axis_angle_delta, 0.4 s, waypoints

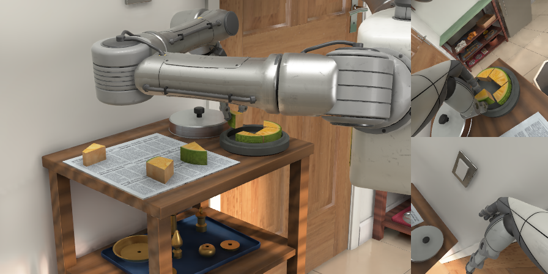R 584 -382 330, 0 0 -100, 100 0 0, 104, tips 9 -10 133, 25 112 135, 7 113 135, -11 113 131. L 455 -181 84, 0 1 -100, 43 90 1, 10, tips 15 -31 134, 17 -66 135, 7 -48 70, -11 -46 62. Camera -114 1210 546, 40 -86 -33, -91 -42 -1

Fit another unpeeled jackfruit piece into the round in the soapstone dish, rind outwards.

right position: 0.0 0.1 0.0; rotation: -0.78 -0.54 0.32 0.1
left position: 0.0 -0.1 -0.2; rotation: -0.93 -0.16 0.34 0.4; gripper: 0.0; thumb: -0.1 -0.6 -0.1; index: 0.0 0.6 -0.1; middle: 0.0 0.0 0.0; ring: 0.0 0.1 0.0
